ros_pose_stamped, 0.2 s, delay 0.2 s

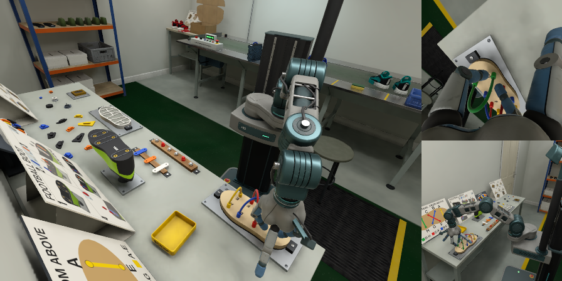R 599 280 75, -17 -2 -99, 10 -99 0, 25, tips 0 -22 158, 124 0 138, 0 22 158, -124 0 138. Base. Camera 1020 302 609, -71 -42 -57, -54 84 7
pose: {position: {x: 0.5991, y: 0.2804, z: 0.0745}, orientation: {x: 0.995, y: 0.052, z: -0.086, w: 0.004}}
gripper: {position: 0.0251}
thumb: {thumb_x: 0.0000, thumb_y: -0.0221, thumb_z: 0.1576}
index: {index_x: 0.1241, index_y: 0.0000, index_z: 0.1381}
middle: {middle_x: 0.0000, middle_y: 0.0220, middle_z: 0.1575}
ring: {ring_x: -0.1235, ring_y: 0.0000, ring_z: 0.1384}
base: {forward: 0.0000, left: 0.0000, turn_left: 0.000}

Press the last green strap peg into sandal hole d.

pose: {position: {x: 0.6023, y: 0.2810, z: 0.1366}, orientation: {x: 0.997, y: 0.052, z: -0.058, w: 0.003}}
gripper: {position: 0.0507}
thumb: {thumb_x: 0.0000, thumb_y: -0.0350, thumb_z: 0.1576}
index: {index_x: 0.1243, index_y: 0.0000, index_z: 0.1383}
middle: {middle_x: 0.0000, middle_y: 0.0348, middle_z: 0.1575}
ring: {ring_x: -0.1238, ring_y: 0.0000, ring_z: 0.1381}
